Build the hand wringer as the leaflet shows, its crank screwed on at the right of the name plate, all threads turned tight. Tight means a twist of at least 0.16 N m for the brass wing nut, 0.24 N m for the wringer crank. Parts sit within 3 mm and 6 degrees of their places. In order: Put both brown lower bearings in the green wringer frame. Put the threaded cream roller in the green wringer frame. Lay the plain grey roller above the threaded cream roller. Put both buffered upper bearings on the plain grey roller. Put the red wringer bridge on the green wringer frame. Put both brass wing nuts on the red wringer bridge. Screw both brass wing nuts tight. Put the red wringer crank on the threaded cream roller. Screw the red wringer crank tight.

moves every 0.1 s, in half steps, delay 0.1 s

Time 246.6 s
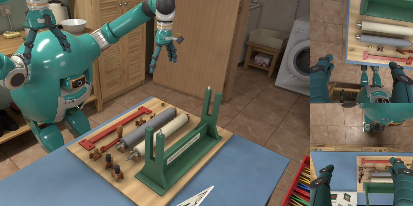C532 R411581451500600499558500581126t500425646i512574647m488574647e346553428 L510606491500600500441500419126t500575645i512426647m488426647e496563564

hold
R499492502e487480523 L500490500e510512498
R496476503e468446558 L497472501499500497500e521522493
R496460503499500497500e467432560 L498458504e523520489
R499458502e480440532 L499458502e518510486
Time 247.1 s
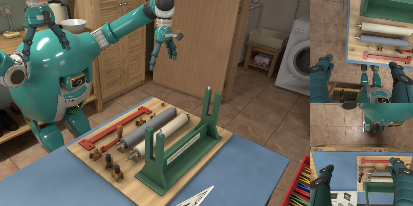C532 R411577451501600499558500581126t500425646i512574647m488574647e343547434 L510602491500600500441500419126t500575645i512426647m488426647e498566563

R501472498500500500500e495456511 L503472499e512512484
R505492494501500503500e503478499 L504494495e513526482
L504508497e510526483
L503504499502500501500
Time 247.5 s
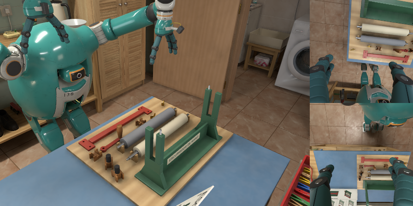C532 R411573451500600500558500581126t500425646i512574647m488574647e341538438 L510598491500600500441500419126t500575645i512426647m488426647e501569560

hold
hold
L498500499
hold
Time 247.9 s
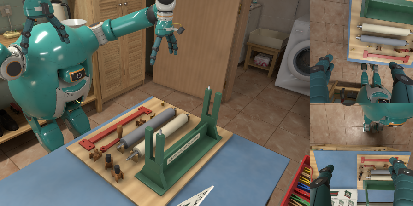C532 R411572451501600499558500581126t500425646i512574647m488574647e341538438 L510598492500600500441500419126t500575645i512426647m488426647e502571559

R498498499
R495496496501498498500
R493494492501498494500e485504499
R489492490501498494500e478504500
R487490489502496492500e476506499
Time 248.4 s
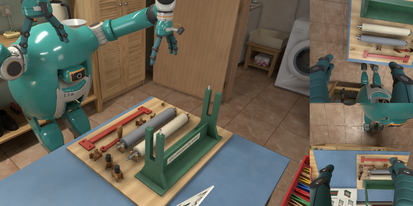C532 R410572450502600500558499582126t500425646i512574647m488574647e340539438 L510598491500600500441500419126t500575645i512426647m488426647e502571559

R486488489502494492500e473508496
R483488485501494489500e469512496
R479486483502492487500e465514494
R479486483502490487500e463518493
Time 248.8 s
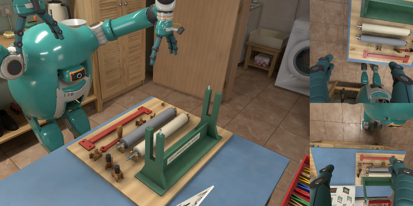C532 R407569447509600501554494584126t500425646i512574647m488574647e334540437 L510598491500600500441500419126t500575645i512426647m488426647e502571559

R477486482502490486500e463520493
R478488481503488484500e460524490
R476488480504486482500e460526487
R476490482502484481500e462530486
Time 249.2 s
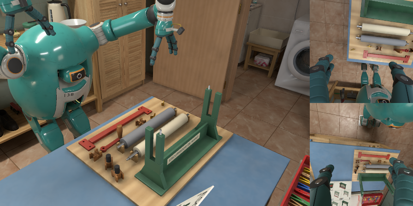C532 R403566443520598505546486587126t500425646i512574647m488574647e326545435 L510598491500600500441500419126t500575645i512426647m488426647e502571559

R477492482502482481500e466534484
R479494483502480481500e469536481
R484494483502478481500e473538478
R485496486503474479500e476540475
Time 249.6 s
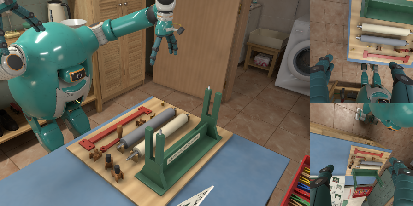C532 R398564439533594511532478592126t500425646i512574647m488574647e318552431 L510598491500600500441500419126t500575645i512426647m488426647e502571559

R488498488501472479500e482542473
R493500492501470480500e487542472
R498502495501468480500e495542469
R503502499499466479500e500540469
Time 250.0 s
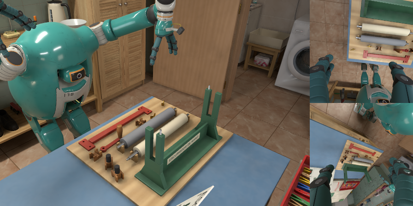C532 R396564437544588520508474596126t500425646i512574647m488574647e314562425 L510598491500600500441500419126t500575645i512426647m488426647e502571559

R507502503497464479500
R512500508496464480500
R516500512494462480500e522528468
R520500518492460480500e525524470
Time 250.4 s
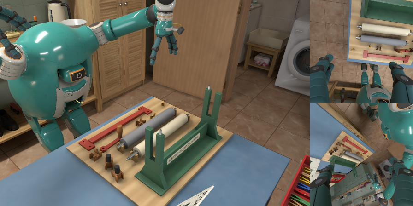C532 R397564438551580531479476595126t500425646i512574647m488574647e316570417 L510598491500600500441500419126t500575645i512426647m488426647e502571559

R522498524491460482500
R524498523491460482500e541514471
R528498520488460483500e540504477
R533500518486462487500e546496478
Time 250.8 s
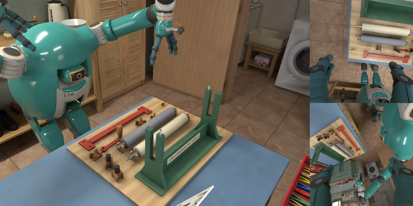C532 R402563442550576541449487585126t500425646i512574647m488574647e323575411 L510598491500600500441500419126t500575645i512426647m488426647e502571559

R541502511485464490500e558492477
R547508498482468496500e562484481
R551512487480474499500e560482487
R552514479479478503500e557476492
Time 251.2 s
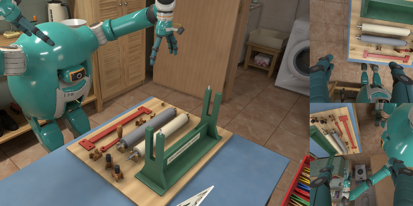C532 R410564444544577546428500569126t500425646i512574647m488574647e335573406 L510598491500600500441500419126t500575645i512426647m488426647e502571559

R552518474478484505500e555476496
R549520472477486507500e551474500
R545520471476488508500e549472504
R540516473475490510500e545468508
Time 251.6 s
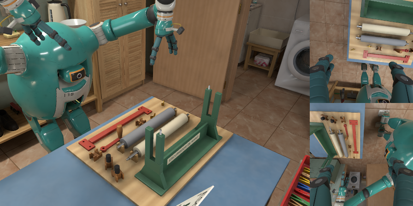C532 R421568439535586538419508558126t500425646i512574647m488574647e347568405 L510598491500600500441500419126t500575645i512426647m488426647e502571559

R537516474477492511500e541468511
R532514475477492511500e536470513
R527510475477494511500e531472513
R522506477480496510500e526472515
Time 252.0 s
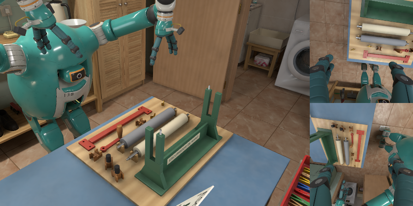C532 R429571433525594525414510550126t500425646i512574647m488574647e356561407 L510598491500600501441500419126t500575645i512426647m488426647e502571559

R517504479480496508500e522476515
R513502482482496509500e520480514
R510500485485498508500e516480512
R507500486486498506500e513482511
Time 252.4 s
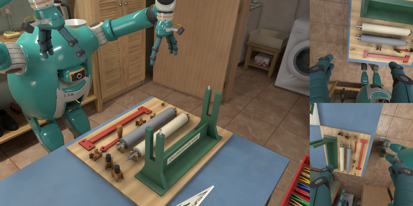C532 R433572428518598512412510545126t500425646i512574647m488574647e361556410 L510598491500600501441500419126t500575645i512426647m488426647e502571559

R505500489489498504500e509488509
R503500493494500504500e508492506
R502500496496500503500e505494504
R501500498
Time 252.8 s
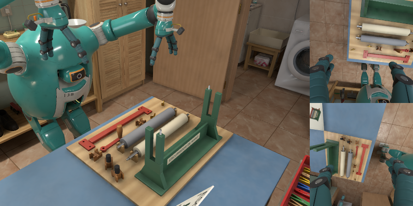C532 R434573425514599504411510544126t500425646i512574647m488574647e363553412 L510598491500600501441500419126t500575645i512426647m488426647e502571559

hold
hold
B501501498
B510505489
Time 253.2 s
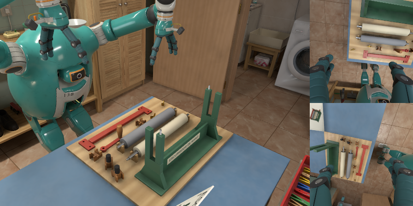C532 R434573425513599504411510544126t500425646i512574647m488574647e364553413 L510598491500600500441500419126t500575645i512426647m488426647e502571559

B524511474
B537517460
B544520453
R508502497 B542519455
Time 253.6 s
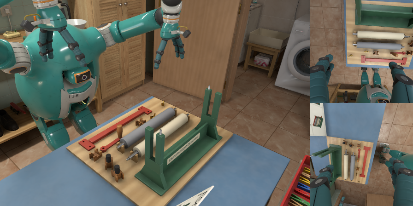C532 R436572418514599502415511551126t500425646i512574647m488574647e364553412 L518598478500600500434500424126t500575645i512426647m488426647e513571549

B533515465
B518508481
L492494503498500499500
hold
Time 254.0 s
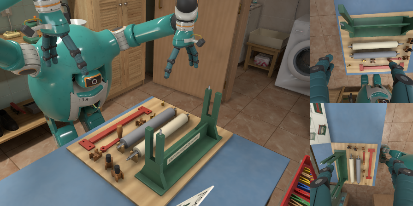C532 R440573410513599502419510558126t500425646i512574647m488574647e367553410 L526599462499600501428500431126t500575645i512426647m488426647e529571531

hold
hold
hold
hold
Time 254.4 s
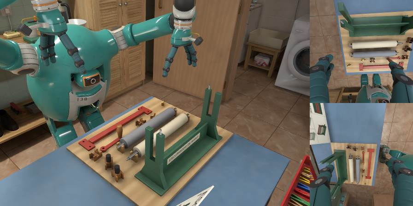C532 R438572411514599501419510558126t500425646i512574647m488574647e367553411 L525598463500600500428500430126t500575645i512426647m488426647e528571531

hold
hold
hold
Rt500501500i500499500m500499500 Lt500499500i500501500m500501500
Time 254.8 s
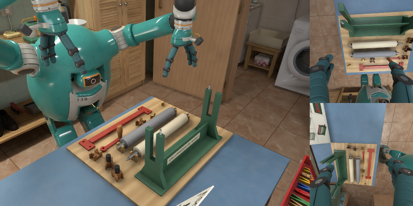C532 R438572411514599501419510558126t500425646i512574647m488574647e367553411 L525598463500600500428500430126t500575645i512426647m488426647e528571531

R502506501t500509500i500491500m500491500 L497504501500496500500t500491500i500509500m500509500
R502512501t500512500i500488500m500488500 L493508501498492499500t500488500i500512500m500512500e501494507
R504522502t500511500i500489500m500489500 L488516501498486499500t500489500i500511500m500511500e500488518
R505532503t500508499i500490499m500490499 L483522503497480501500t500491500i500511500m500511500e501486521
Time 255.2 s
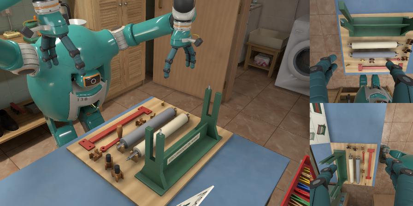C532 R439574411514599501419510558112t500435646i512564647m488564647e367553410 L524599463500600499431500427113t500566646i512436647m488436647e528570532

R505542503t500507500i500489500m500489500 L480528506496476500500t500493500i500511500m500511500e504490524
R507546503t500506500i500489500m500489500 L478530505495472497500t500494500i500511500m500511500e505494522
R507550503t500506500i500488500m500488500 L476534504496470500500t500494500i500511500m500511500
R509550504t500507500i500489500m500489500 L474534503496470500500t500494500i500511500m500511500
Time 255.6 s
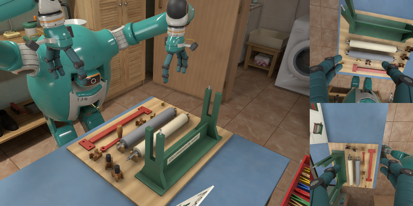C532 R440583412514599501419510558092t500443646i512552647m488552647e365556409 L519605464502600497446498416092t500557646i512448647m488448647e529568537

R509552504t500507500i500489500m500489500 L474534503494468499500t500493500i500511500m500511500
R506550505t500508500i500488500m500488500 L474534503494468499500t500492500i500511500m500511500
R506550505t500509500i500488500m500488500 L475534506495470502500t500491500i500512500m500512500
R509548504t500509500i500488500m500488500 L475534506495470502500t500491500i500512500m500512500
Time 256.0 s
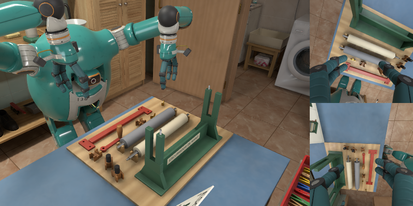C532 R442594413514599501419510558070t500451646i512539647m488539647e364559407 L514613464503600493467495406071t500549646i512461647m488461647e530570539

R509550504t500509500i500490500m500490500 L476534504496470500500t500491500i500511500m500511500
R507550503t500509500i500495500m500495500 L474534503494470499500t500491500i500506500m500506500
R506550505t500512500i500496500m500496500 L474534503493470501500t500489500i500505500m500505500
R508548506t500512500 L476534504495470502500t500488500
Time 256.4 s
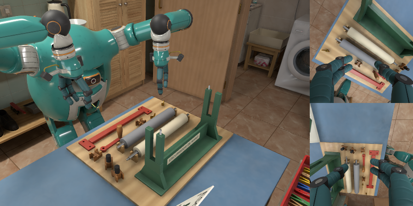C532 R444605413513599501419510558050t500462646i512528647m488528647e364562405 L508620465505599490489490401050t500538646i512472647m488472647e531571541

R509548504t500505499i500494499m500494499e504506497 L476534504495470502500t500497499i500504499m500504499
R509550504t500503500i500499500m500499500 L474534503493470501500t500491498i500509498m500509498
R509550504t500502500 L475532506492470503500t500497500i500500499m500500499
R507550503t500503500 L475532506492470503500t500497500i500498500m500498500
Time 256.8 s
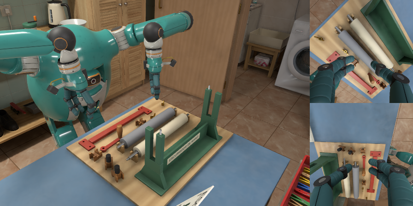C532 R446616414513599501419510558038t500470646i512525647m488525647e365564404 L503627466507599487512486402034t500529645i512477646m488477646e532573541

R507550503 L476534504494468504500
R508550506 L474534503494470504500
R508550506 L474534503494470504500
R507548503 L474532503492470503500
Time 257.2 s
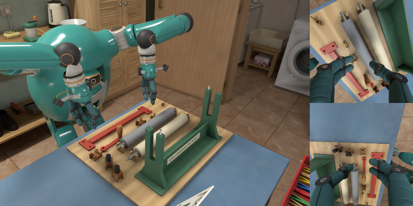C532 R448627415513599501420510558037t500472645i512526647m488526647e367568402 L497634467508598483534482408036t500528645i512474646m488474646e532575540

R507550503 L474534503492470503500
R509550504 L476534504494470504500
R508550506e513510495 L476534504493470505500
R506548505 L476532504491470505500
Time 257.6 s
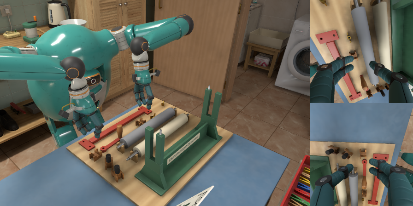C532 R450638416513599501420510558037t500472645i512526647m488526647e369571400 L492642467510598481555478419036t500528645i512474646m488474646e533577538

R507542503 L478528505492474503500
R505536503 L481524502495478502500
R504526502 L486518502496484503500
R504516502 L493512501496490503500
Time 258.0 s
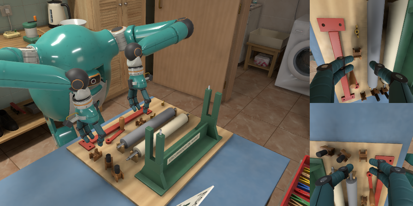C532 R451646417513599501420510558037t500472645i512526647m488526647e372574399 L487648468512597478569476432036t500528645i512474646m488474646e532580535

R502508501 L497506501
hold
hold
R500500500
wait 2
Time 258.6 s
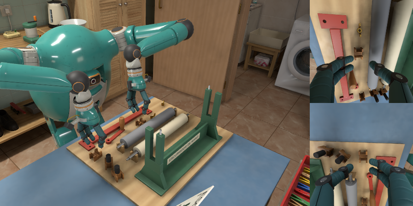C532 R452648417514599501420510559037t500472645i512526647m488526647e373575399 L487649468512597477571476434036t500528645i512474646m488474646e533581534

R500506500 L500504500e496492498
R499514497 L502512501e498498499
R497526496 L502524501
R497536496 L502538501502498501500
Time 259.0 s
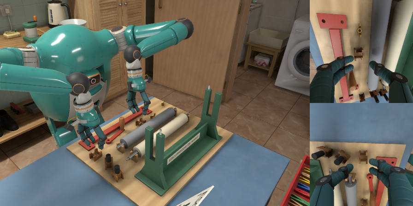C532 R451650417514599501420510559037t500472645i512526647m488526647e373575399 L487650468512597477571475434036t500528645i512474646m488474646e532580534

R498542499 L502542501
R498542499 L500540500
R498538499 L499534502
R500530500 L500524500
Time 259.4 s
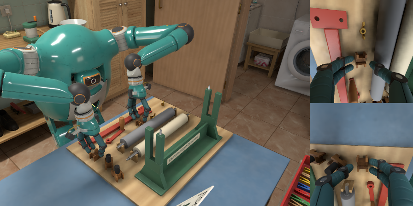C532 R451659416513599501420510559037t500472645i512526647m488526647e374579398 L487659468512597478572476435036t500528645i512474646m488474646e533585532

R499520502 L500514500
R500510500 L500508500
hold
hold
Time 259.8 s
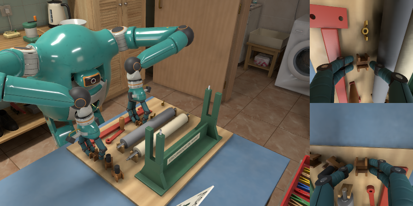C532 R451661416513599501420510559036t500472645i512525646m488526647e375580397 L487662469512597478572476435036t500528645i512474646m488474646e533588532

Ri500502501
R501506498501498498500
Li500499501
Ri500502502
R501506498502500501500t500504500i500498501m500495500
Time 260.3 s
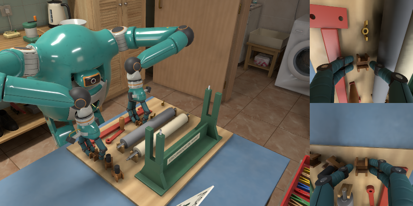C532 R451661416513599501419510558036t500472645i512526646m488526647e375581397 L487662469512597478572476435036t500528645i512474646m488474646e533588532

R501506498507500508500t500505500i500491501 L500502500505500507500t500496499i500503499m500502500
R504504497513500515500t500505500i500496501m500494500 L500504500512500512500t500492498i500505498m500505499
R504504497510500511500t500505500i500496501m500494500 L499506502515500516500t500487496i500509497m500509498
Rt500505500i500494500 L497506501515500516500t500489497i500508498m500509498
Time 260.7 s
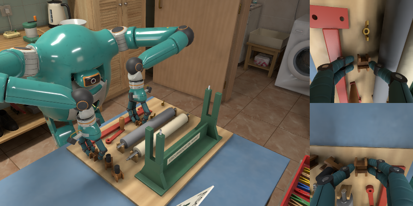C532 R451662416507600506419502558029t500477645i512523647m488522647e378581397 L487662469508598482573482434032t500525645i512476646m488475646e534588532

R501502498500500500500t500504499i500495499m500496499 L497504501515500516500t500489497i500509498m500510498
Rt500512495i500488496m500490496 L497504501513500515500t500497500i500504500m500503500
Rt500519492i500483494m500484494 L499506502509500509500t500497500i500504500
Rt500517493i500486495m500486495 Li500503500
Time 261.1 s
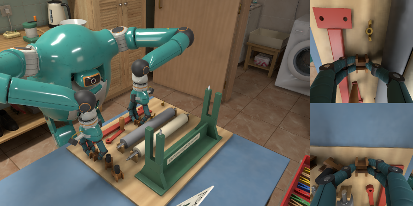C532 R451662416505600508419499558024t500479645i512521647m488519647e379581397 L486663469496600492574497433021t500519643i512480645m488481645e534590532

Rm500486495 Lt500500501i500501500m500499500
Lm500500499
Ri500487496 Lm500501500
Lm500501500
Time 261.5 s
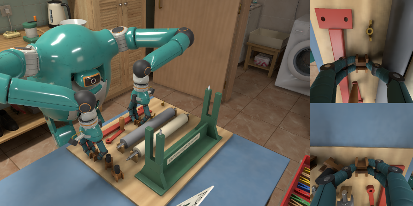C532 R451662416505600508419499558022t500480645i512520646m488519646e379581397 L486663469495600493574499433023t500520644i512480646m488480645e534590532

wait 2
R500496500 L499500502t500497499
R500490500e502490501 L499494502t500496499i500502499
R502478501e498482504 L499482502t500493498i500505499m500504499e499492502
R504464500500504500500 L503466499500502500500t500493498e499478506
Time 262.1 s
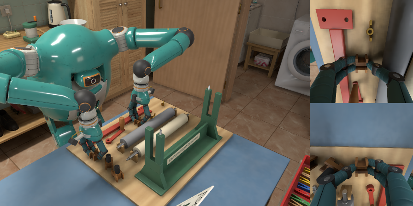C532 R451661416505600508419499558022t500480645i512520646m488519646e379581397 L486663469495600494574500433023t500520644i512480646m488480646e534590532

R512446494499512502500 L513448500500510500500t500493498i500507499m500506499e498470513
R525428490497524501500 L530432497501520498500t500492498i500508498m500506499e500466522
R540422486497538501500t500515494m500487495 L548426497501532498500t500491497i500509497m500507498e500470527
R556414480496552498500 L567422495501542498500t500490497i500509497m500508498e502472532
